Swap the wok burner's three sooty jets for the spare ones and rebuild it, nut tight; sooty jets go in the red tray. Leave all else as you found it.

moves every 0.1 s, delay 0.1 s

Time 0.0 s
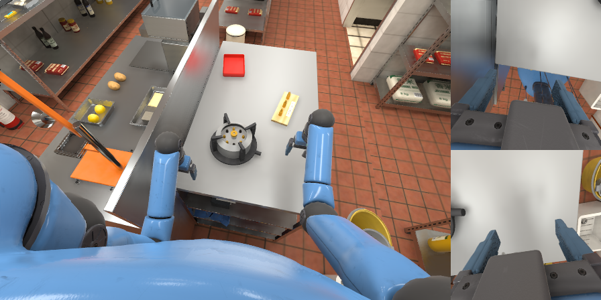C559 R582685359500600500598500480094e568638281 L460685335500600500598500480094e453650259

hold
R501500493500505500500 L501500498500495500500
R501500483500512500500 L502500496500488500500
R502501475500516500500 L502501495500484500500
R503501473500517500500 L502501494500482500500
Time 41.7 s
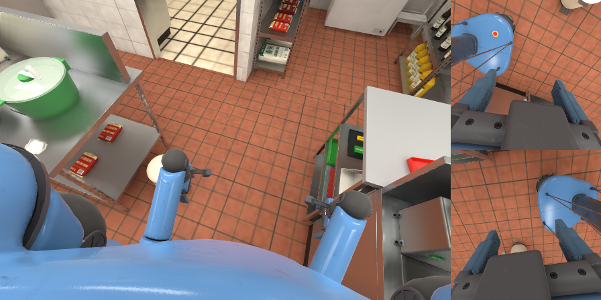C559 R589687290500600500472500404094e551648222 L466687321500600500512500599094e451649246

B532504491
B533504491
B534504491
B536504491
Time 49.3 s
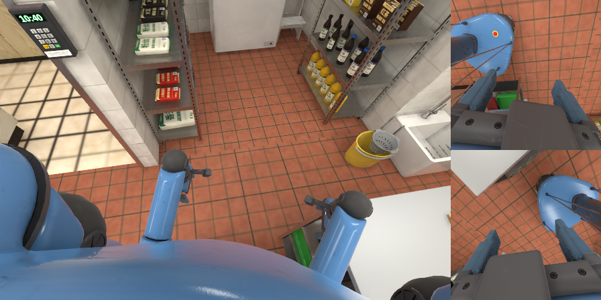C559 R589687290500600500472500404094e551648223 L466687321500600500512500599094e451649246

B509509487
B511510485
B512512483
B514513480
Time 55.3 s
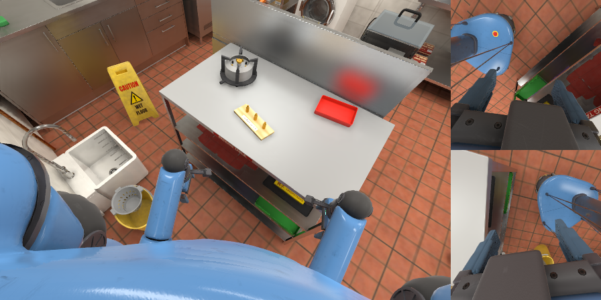C559 R589687290500600500472500404094e551648222 L466687321500600500512500599094e451649245

B526524464
B524523466
B523521468
B522520470
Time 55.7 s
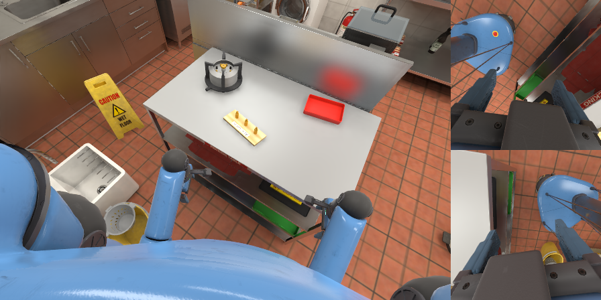C559 R589687290500600500472500404094e551648222 L466687321500600500512500599094e451649245

B520519472
B518517474
B516515477
B515514479
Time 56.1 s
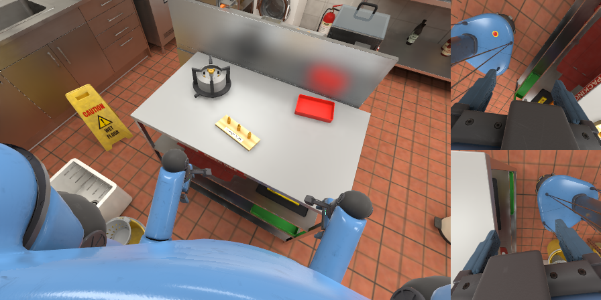C559 R589687290500600500472500404094e551648222 L466687321500600500512500599094e451649245

B513513482
B511511484
B509509486
B508508489
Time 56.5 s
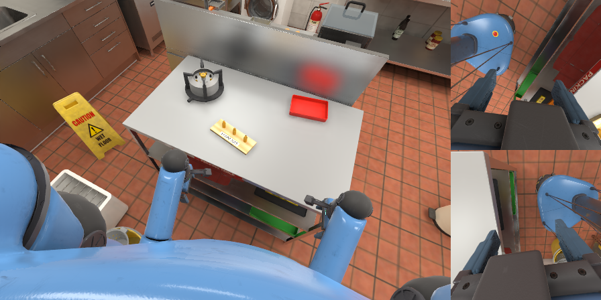C559 R589687290500600500472500404094e551648222 L466687321500600500512500599094e451649245

B507506491
B505504494
B502502496
hold
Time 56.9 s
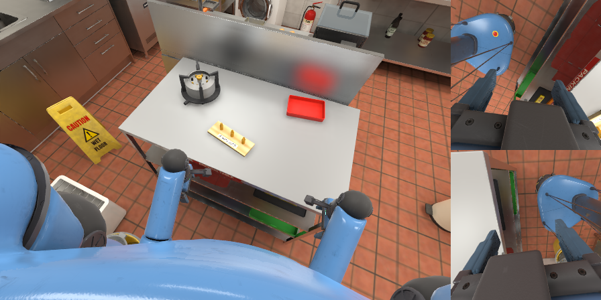C559 R589687290500600500472500404094e551648222 L466688321500600500512500599094e451649245

hold
hold
hold
hold
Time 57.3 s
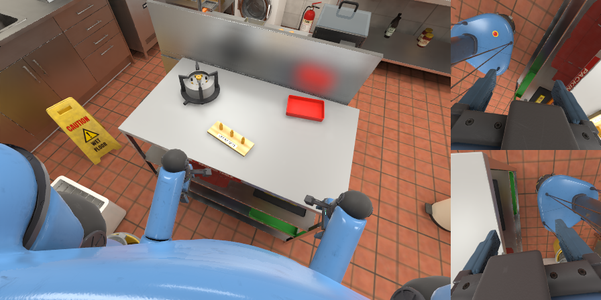C559 R589687290500600500472500404094e551648223 L466687321500600500512500599094e451649246

R500500501500499500460 L500500501500501500460
R500500500500493500460 L500500500500507500460
R500500500500484500460 L500500500500516500460
R500500499500471500500 L500500499500529500500
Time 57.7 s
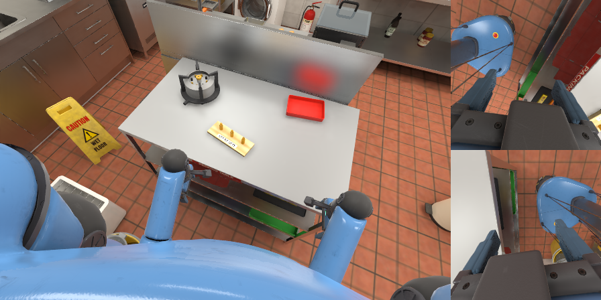C559 R589687290500600500484500401082e551648222 L466687321500600500524500597082e451649245

R500499499500459500460 L500499500500541500460
R500499500500451500471 L500499500500549500471
R500500501500448500500 L500500500500552500500
R500500500500447500500 L500500500500553500500
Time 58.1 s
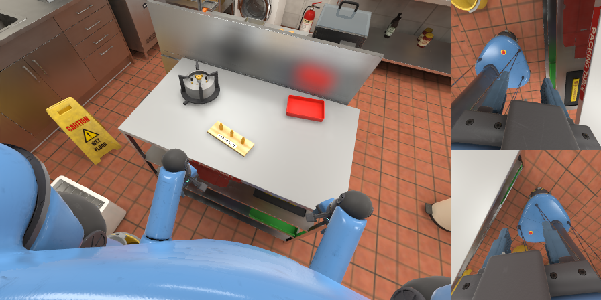C559 R589687290500600500552500415040e551648222 L466687321500600500582500558040e451649246

R500500500500447500500 L500500500500553500500
R500500500500450500500 L500500500500550500500
R499498501500457499500 L500498501501543500500
R496492508503474499500 L500491510504528499500
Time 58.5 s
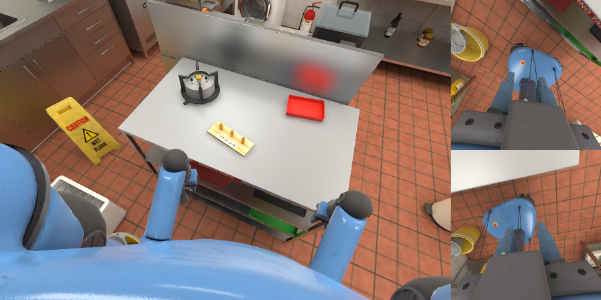C559 R589687290500600500596500473038e551648222 L466687321500600500599500487038e451649246

R493484516507490499500 L500483520507514499500
R491476525510496498500 L501475530509509498500
R488471530512497497500 L501469536511509496500
R487468533514496498500 L501467538513509496500
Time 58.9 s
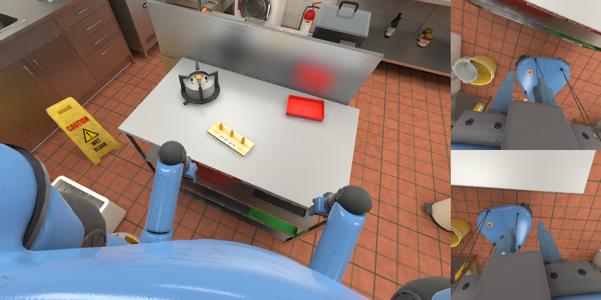C559 R585677300503599514599500484038e553649224 L467677334505599513595500469038e453650253

R487467534515496498500 L502466538513510496500
R487467533514497498500 L502466538512510495500
R486467532514496499500 L502466538512510494500
R486467533514496499500 L502466538512510493500
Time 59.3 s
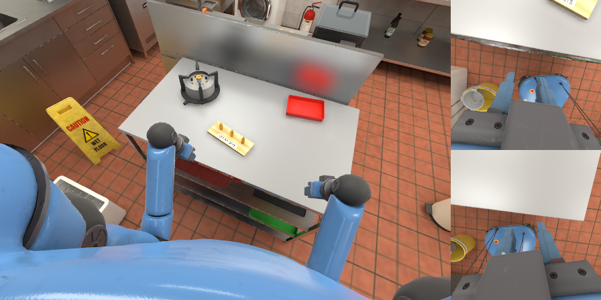C559 R579663315504593536599500490038e556649229 L467662351516594530589500454038e454650266

R486467533514496499500 L502466538512510493500
R486467533514496499500 L503465537512510493500
R486467532514497500500 L503465537511510493500
R487467531514497500500 L503466536511510492500
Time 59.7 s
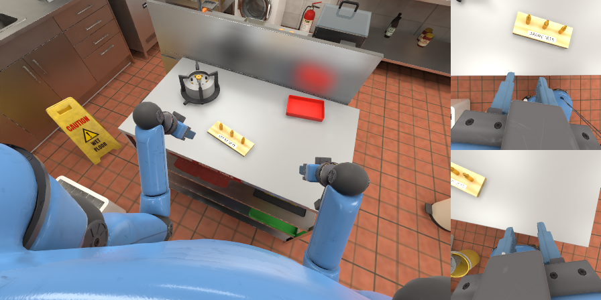C559 R572648329503584555600500495038e559650237 L469646367531585542581500441038e453647281

R488469529513496500500 L503468533510509492500
R490476522511497500500 L502474525507507494500
R493484515508498500500 L501482518505505495500
R496491507 L501490509
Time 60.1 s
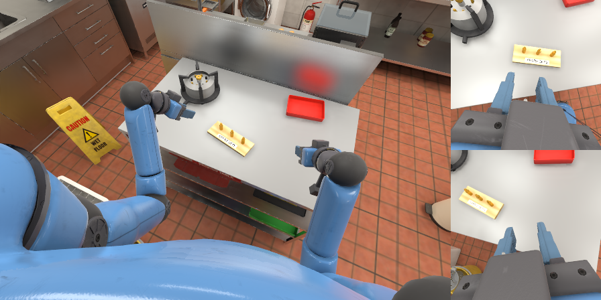C559 R568637339500574567600500499038e560650243 L470635379544576547573500432038e450643292

R499497502
L500500499501500500500
hold
R500500499
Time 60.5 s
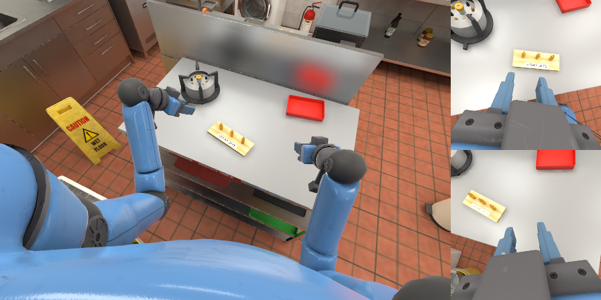C559 R567637340500573568600500500038e560650244 L469634380545575548573500432038e450643292

hold
hold
B501501500
B505505499
B510511498
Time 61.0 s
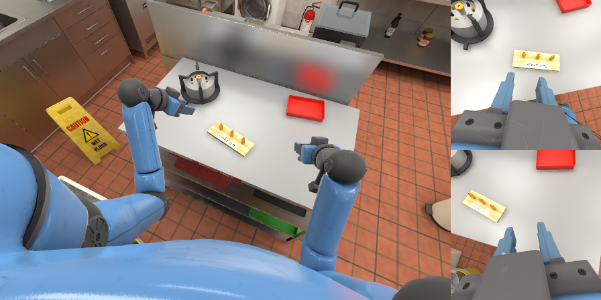C559 R567637340500573568600500500038e559650244 L469634380545575548573500432038e449643293

B515517496
B520523495
L497502504 B524527495
B528531494
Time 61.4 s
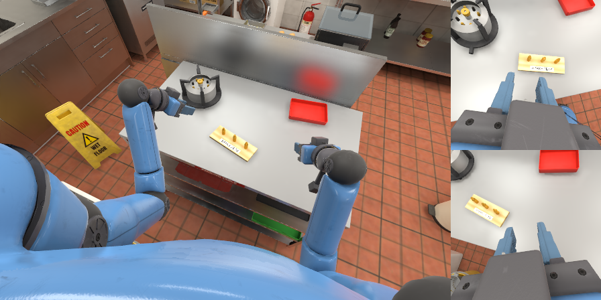C559 R567637340500573568600500500038e560650244 L469634380545575548573500432038e449643293

B531534493
B533537492
B534538492
B535539492
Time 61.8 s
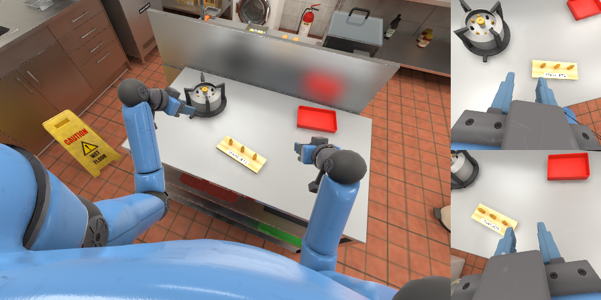C559 R567637340500573568600500500038e560650244 L470634380545575548573500432038e449643292

B536540492
B535539492
B534538493
B532535493
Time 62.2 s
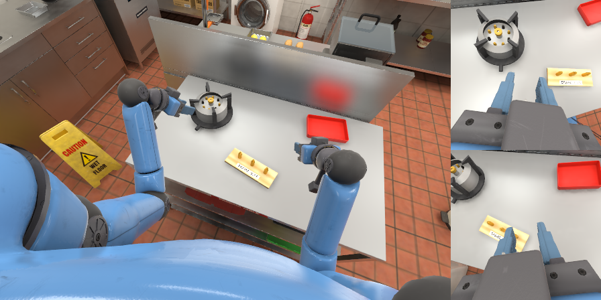C559 R568637340500573568600500500038e560650243 L470634380545575548573500432038e450643292

B529532493
B526528494
B522524495
B517520496
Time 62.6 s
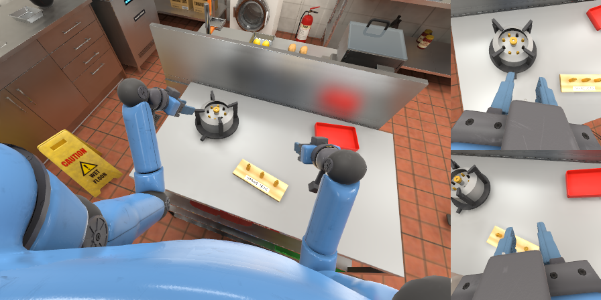C559 R568637340500574568600500500038e560650243 L470635379545575548573500432038e450643292

B512515497
B508508499
hold
hold
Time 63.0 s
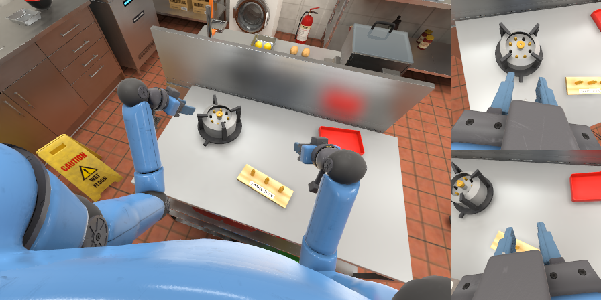C559 R568637340500574568600500500038e561650243 L470635379545575548573500432038e451643291

hold
hold
hold
hold
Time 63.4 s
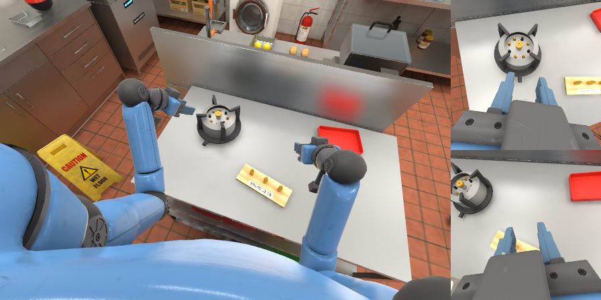C559 R567637340500573568600500500038e559650244 L469634380545575548573500432038e449643293

hold
R500504500e500504500 L500504500e500504500
R501510499e500510500 L501509499e500510500
R501516499e500517500 L501515499e500517500
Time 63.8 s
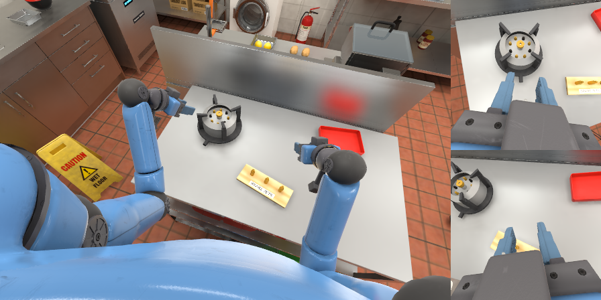C559 R568637340500573568600500500038e560650243 L470635380545575548573500432038e450643292

R501521499e500520499 L501521499e500520499
R500526500e499521495 L500526500e500522497
R499523501e500520497 L499524501e500521498
R499519500e500520500 L499520500e500520500
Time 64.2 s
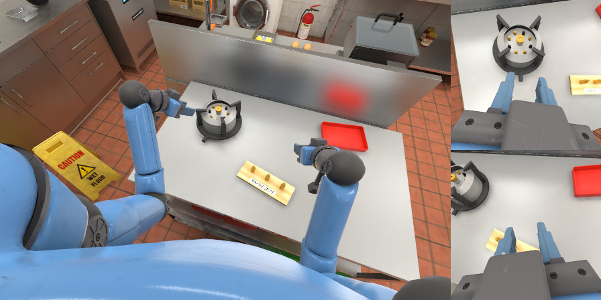C559 R567639340500573568600500500038e560650242 L470636380545575548573500432038e450644291

R500518500e500520501 L500519500e500520501
R500519500e500520500 L501519499e500520500
R500520500e500520500 L501519499e500520500
R500520499e500520500 L500519500e500520500
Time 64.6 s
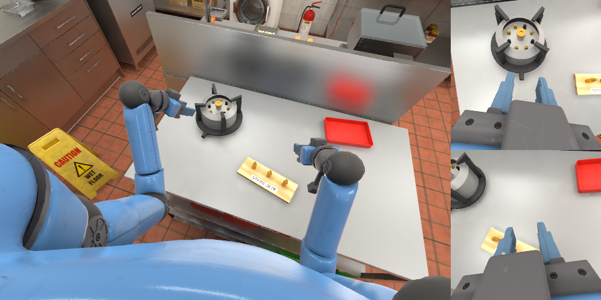C559 R567638340500573568600500500038e560650242 L470636380545575548573500432038e450644291

R500520500e500520500 L499520500e500520500
R500519500e500520501 L499520500e500520500
R500520500e500520500 L500520500e500520500
R500519500e500520500 L500519500e500520501
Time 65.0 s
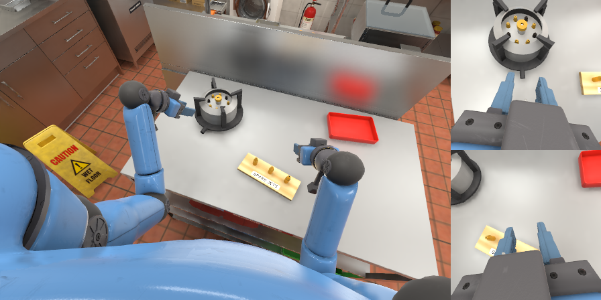C559 R567638340500573568600500500038e560650242 L470636380545575548573500432038e450644291

R500518500e500520501 L500518500e500520501
R500515500e501520504 L500515500e500519503
R500509500e501515506 L500509500e500514504
hold
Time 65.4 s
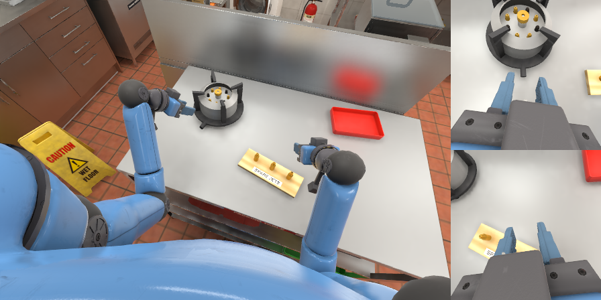C559 R567637340500573568600500500038e560650244 L469634380545575548573500432038e450643292

hold
L500500499
hold
R500501499
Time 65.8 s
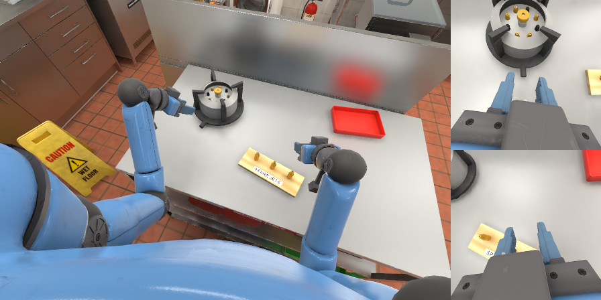C559 R567636340500573568600500500038e560650244 L470634380545575548573500432038e450643292

L500501503500502500500
L501501514499507501500
L502501524498511502500
L502501530498514503500
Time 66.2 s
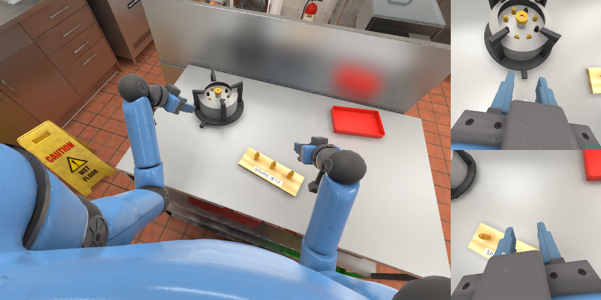C559 R567637340500573568600500500038e560650244 L470635386548576543566500425038e449640299

L502501533498516503500
L502500533498517503500
L501501533499517503500
L501501532499516503500
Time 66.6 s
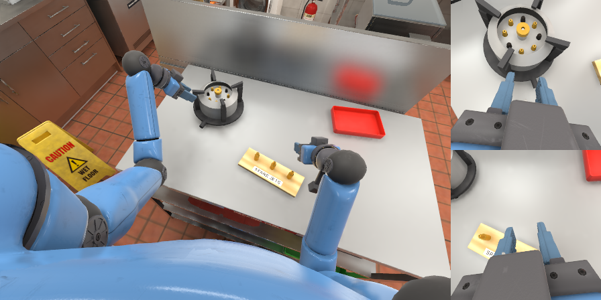C559 R567637340500573568600500500038e560650243 L471635400554580527545500411038e447629316

L501503530499515503500
L501507524499513503500
L500509516500510502500
L499506507
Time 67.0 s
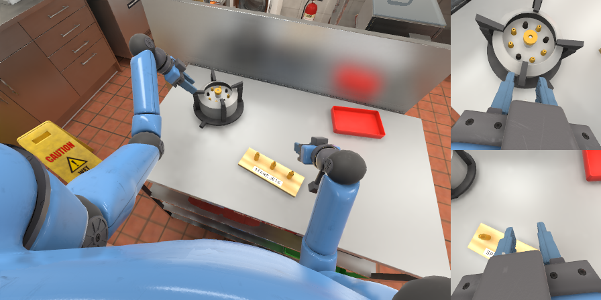C559 R567637340500573568600500500038e560650243 L471638411555582514525500403038e446617328

hold
L500499499500500501500
hold
L500500500
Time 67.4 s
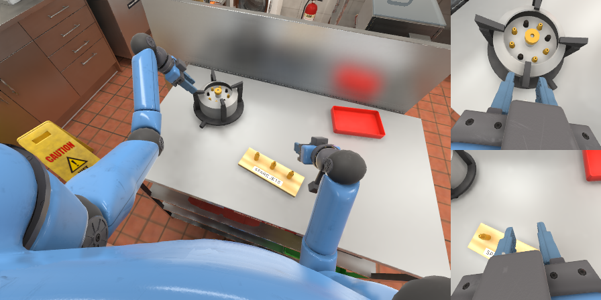C559 R567637340500573568600500500038e560650244 L471638411555583514524500403038e446617329

hold
hold
L500506499
L500515499
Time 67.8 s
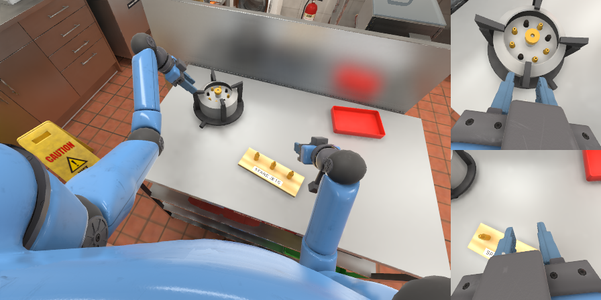C559 R567637340500573568600500500038e560650243 L471640411555583514525500403038e446617328

L500521499500499500500
L500522499
L500519500
L500515500
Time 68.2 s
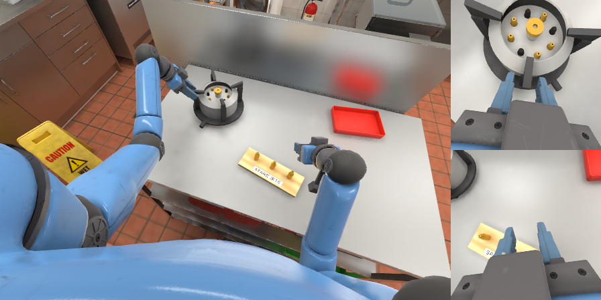C559 R567637340500573568600500500038e560650243 L471649411554583514525500403038e447620326

L500509499
hold
hold
hold
hold
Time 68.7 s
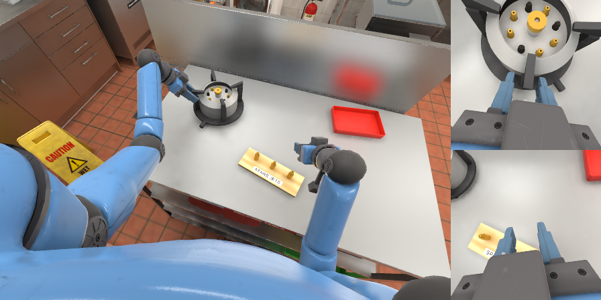C559 R567637340500573568600500500038e560650243 L471651411554583514525500403038e447621325

hold
hold
L501499500
hold
hold
L500500499500500500472
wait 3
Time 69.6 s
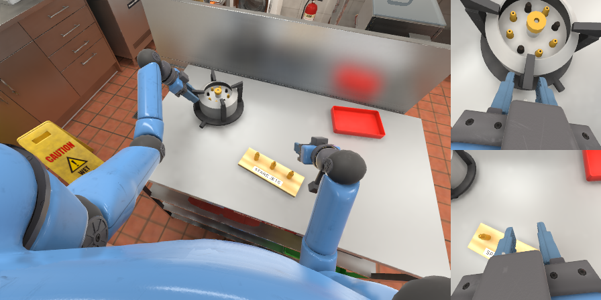C559 R567637340500573568600500500038e560650243 L471651411554583514525500403037e447621325

hold
hold
L500499500
L500493500
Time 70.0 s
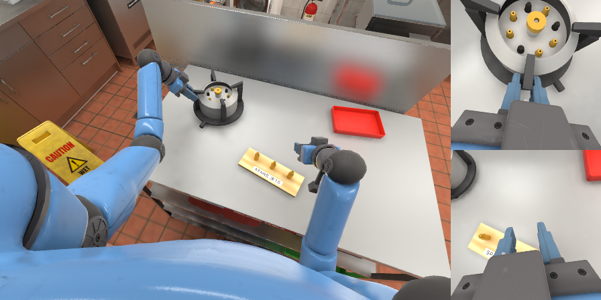C559 R567637340500573568600500500038e560650243 L471651411554583514525500403020e447621325

L500484500
L500478500
L500476499
L499477497501498499500
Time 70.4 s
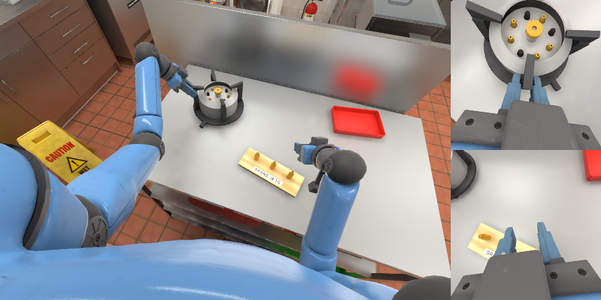C559 R567637340500573568600500500038e560650243 L471643411554583514525500403020e447619327

L497480494500496499500
L493489487500493500500
L490500479500491500500
L488514473500489500500
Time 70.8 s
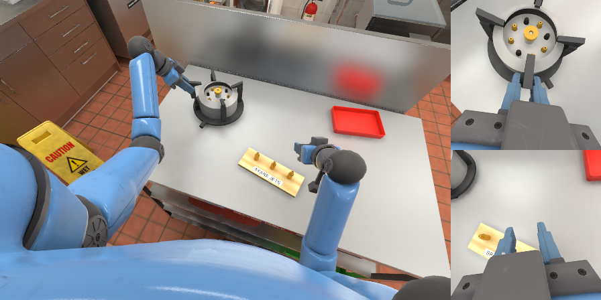C559 R567637340500573568600500500038e560650243 L468638405553583520535500406020e446624321

L487524471500487500500
L489534477500486500500
L492542486500485500500
L495539493499487500500
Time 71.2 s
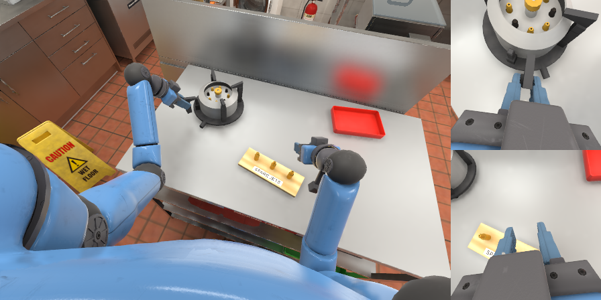C559 R567637340500573568600500500038e560650244 L464653396547583531555501416020e447637305

L498531498500490500500
L500520500500494500500
L500512499
L500505499
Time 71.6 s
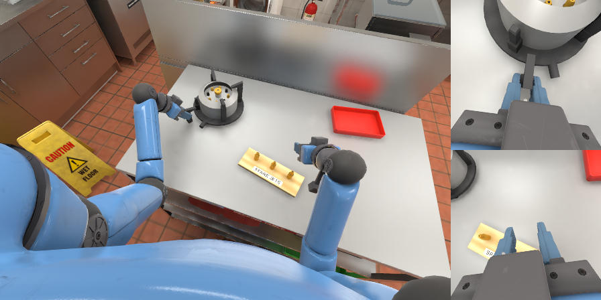C559 R567637340500573568600500500038e560650243 L463663395544583535563500422020e448640299

hold
hold
L500500500500500500518
hold
hold
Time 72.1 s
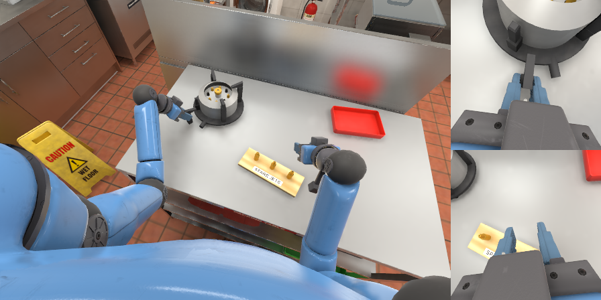C559 R567637340500573568600500500038e560650243 L463663395544583535563500422021e448640299

hold
hold
L500492500
L500481500
